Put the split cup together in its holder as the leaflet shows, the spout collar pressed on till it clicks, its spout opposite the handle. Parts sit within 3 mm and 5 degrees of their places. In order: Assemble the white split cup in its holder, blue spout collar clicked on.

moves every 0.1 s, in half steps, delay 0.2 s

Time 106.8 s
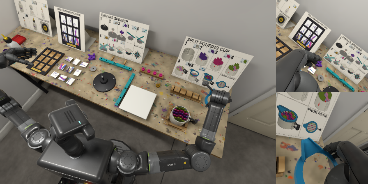C562 R617694336503600502586497550096t516483620i521611622m504611624r487607622l472602604e566680253 L363629373586547523532487406096t515512623i521394624m504394625r487393622l472396602e309679322

R433482478502460501500
R431486477500460503500t497512502r501493502
R431488477500458503500
R433492478500458503500
R434494477502460501500
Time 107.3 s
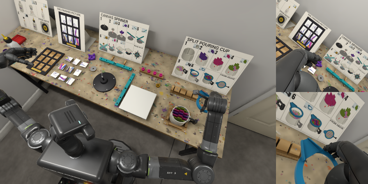C562 R599688330502600502561497579096t514483620i522611622m504611624r488607621l472602604e566677240 L363629373586547523532487406096t515512623i521394624m504394625r487393622l472396602e309679322

R434498477502460501500
R432502475499460502500t498511502i499483504
R431504477499460502500
R433506478499460502500
R434510477502460501500
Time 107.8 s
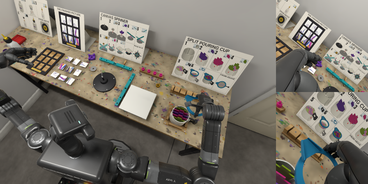C562 R582687325502600502530497595096t514482620i522610622m504611624r488607622l472602604e564674229 L363629373586547523532487406096t515512623i521394624m504394625r487393622l472396602e309679322

R435516478502460501500
R444528480502466501500
R456542484499472502500
R475548490499484502500e502508501
R489546494
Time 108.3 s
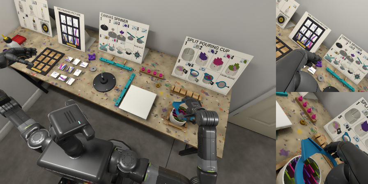C562 R567689320501600503499497600096t515482620i522610622m504611624r488606622l472602604e561672220 L363629373586547523532487406096t515512623i521394624m504394625r487393622l472396602e309679322

R498530496t499511502m500491501
R500514497
hold
hold
hold
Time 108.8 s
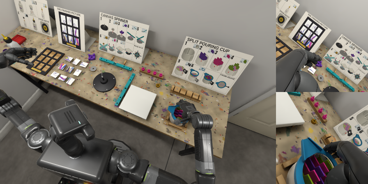C562 R563699319500600502489498599096t515482620i522610622m504610624r488606622l472602604e560671217 L363629373586547523532487406096t515512623i521394624m504394625r487393622l472396602e309679322

hold
R501500498
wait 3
R500502497
R498506499
R500508500
R498508499t497512503i498483505
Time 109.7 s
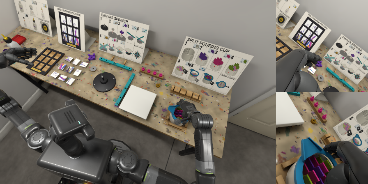C562 R563699319500600502489498599096t516482620i522610622m504610624r488606622l472602604e560671217 L363629373586547523532487406096t515512623i521394624m504394625r487393622l472396602e309679322

R500508497
R500510497
R500510497
hold
hold
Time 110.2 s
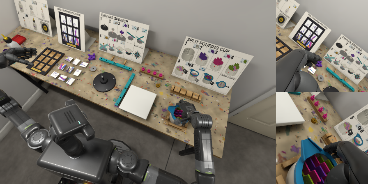C562 R563701319500600502489498599096t516481620i521609622m504609624r488605622l472602604e560671217 L363629373586547523532487406096t515512623i521394624m504394625r487393622l472396602e309679322

hold
R500504497500502503500
R500508497501502506500t496523504i499478505m501489502r501493502
R500512497t496527505i499476505m501488502
R498516499
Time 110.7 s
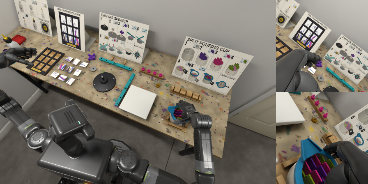C562 R563702319499600502490498599096t516481620i521609622m504609624r488605622l472602604e560671217 L363629373586547523532487406096t515512623i521394624m504394625r487393622l472396602e309679322

R498520499
R500522497
R500526497
hold
R500526497t501535505i499480505m500489501r500497500
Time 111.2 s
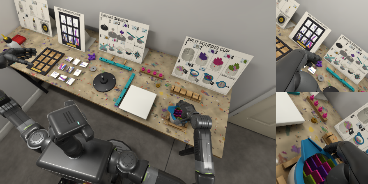C562 R563702319498600503491497600096t515481620i521609623m504609624r488605622l472602604e560671216 L363629372586546523532487406096t515512623i521394624m504394625r487393622l472396602e309679322

R501522498
R501512498
R500500500
R500498500
Rt498533504r501494502
hold
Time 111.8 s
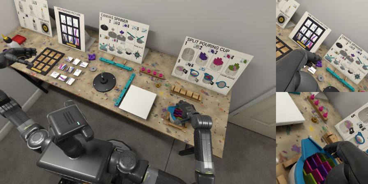C562 R563702319498600502490498600096t517483621i522611622m504611623r487607621l472602604e560671217 L363629373586546522532487406096t515512623i521394624m504394625r487393622l472396602e309679322

hold
Rt496532503r501495501
Rt497516503i500489503m500493501r500497501
Rt500499500i500499500m500499500r500499500
Ri500501500m500501500r500501500
Rt500499500i500501499m500501499r500502499l500502499
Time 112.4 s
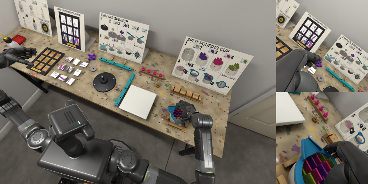C562 R563702319497600501490499600096t518484621i522612622m504612623r487607622l472602604e560671217 L363629373586546523532487406096t515512623i521394624m504394625r487393622l472396602e309679322

Rt500501500i500502498m500503498r500503498
Rt501500500i500502498m500503498r500503498l500503498
Rt499495497i500507494m500508495r500508495l501505496
Rt498491493i500515487m500512491r501509494l501510493
Rt498491492m500509492r501509494l499514489
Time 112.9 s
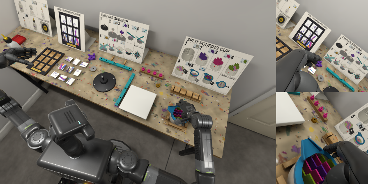C562 R563702319497600502490498599096t518479620i522612622m504614621r487610620l472604603e560671217 L363629373586547523532487406096t515512623i521394624m504394625r487393622l472396602e309679322

Rt497497496i500505496m500503497r500506496
Rt499501500i499497503m500498501
Rm500497503
Rt500502501
Ri500499501
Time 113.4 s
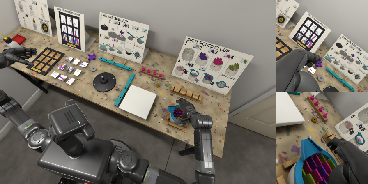C562 R563702319497600502490498599096t515471613i521624612m504624614r487621613l472616593e560671217 L363629373586547523532487406096t515512623i521394624m504394625r487393622l472396602e309679322

hold
hold
R500488497
R498464496
R497436495
R495416491
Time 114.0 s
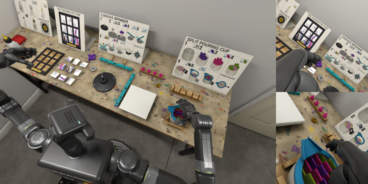C562 R563702319497600502490498599096t515473614i521621615m504622616r487621613l472617593e560671217 L363629373586547523532487406096t515512623i521394624m504394625r487393622l472396602e309679322

R492408481
R486408470
R484416463
R484432463
R489456473
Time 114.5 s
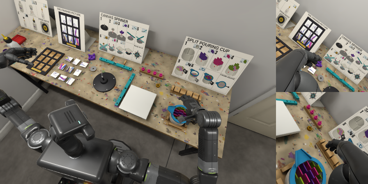C562 R562684317497600502490498599096t515473614i521621615m504622616r487621613l472617593e562673222 L363629373586547523532487406096t515512623i521394624m504394625r487393622l472396602e309679322

R494482485
hold
hold
hold
hold
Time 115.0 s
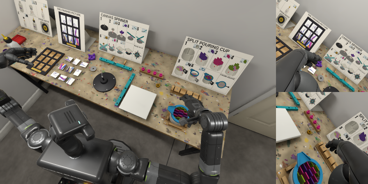C562 R559671311497600502490498599096t515473614i521621615m504622616r487621613l472617593e563673225 L363629373586547523532487406096t515512623i521394624m504394625r487393622l472396602e309679322

hold
hold
hold
hold
hold
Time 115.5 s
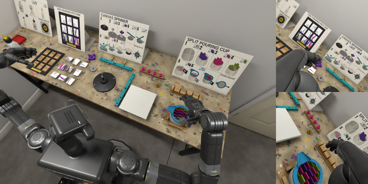C562 R560671311497600502490498599096t515473614i521621615m504622616r487621613l472617593e563673225 L363629373586547523532487406096t515512623i521394624m504394625r487393622l472396602e309679322

hold
hold
hold
hold
hold
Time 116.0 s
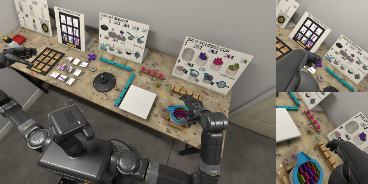C562 R560671311497600502490498599096t515473614i521621615m504622616r487621613l472617593e563673225 L363629373586547523532487406096t515512623i521394624m504394625r487393622l472396602e309679322

done
